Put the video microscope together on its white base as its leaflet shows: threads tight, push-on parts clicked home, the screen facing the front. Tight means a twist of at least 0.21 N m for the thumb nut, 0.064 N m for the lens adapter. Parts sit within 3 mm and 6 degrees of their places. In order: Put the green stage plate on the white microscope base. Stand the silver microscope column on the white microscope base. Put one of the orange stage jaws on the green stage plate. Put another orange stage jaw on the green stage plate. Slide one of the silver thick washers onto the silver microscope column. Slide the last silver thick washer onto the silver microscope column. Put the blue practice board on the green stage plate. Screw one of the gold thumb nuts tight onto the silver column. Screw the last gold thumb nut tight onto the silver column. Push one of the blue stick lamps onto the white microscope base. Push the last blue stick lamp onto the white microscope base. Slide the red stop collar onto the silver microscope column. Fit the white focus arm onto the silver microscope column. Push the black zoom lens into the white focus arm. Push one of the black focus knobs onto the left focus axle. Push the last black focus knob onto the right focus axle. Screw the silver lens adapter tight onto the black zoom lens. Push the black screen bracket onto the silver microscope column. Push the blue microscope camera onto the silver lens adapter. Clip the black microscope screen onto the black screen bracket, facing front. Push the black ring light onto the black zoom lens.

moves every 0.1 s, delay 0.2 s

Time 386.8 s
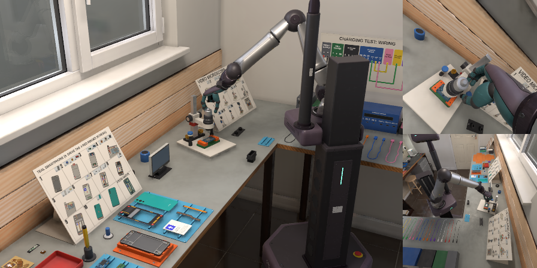C525 R511721790500600500412500548032t515523624i524570626m506570625r490540566l478539559e606615787

R490498478m500501500
R489498476t503501500i500501500
R488499478
R495500481t505507500
R508500483t503508499
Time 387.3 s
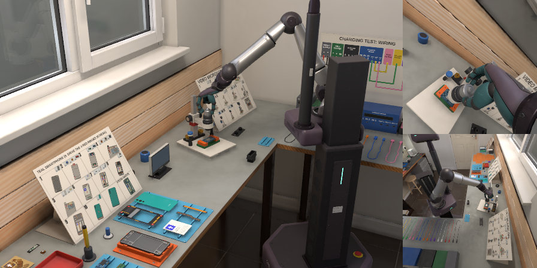C525 R506721782500600500412500548038t514518625i524571626m506571625r490540566l478539559e602616784

R517499491t501504500
R517498502t499500500
R514498514t499498500
R514500521
R515500523m500495499
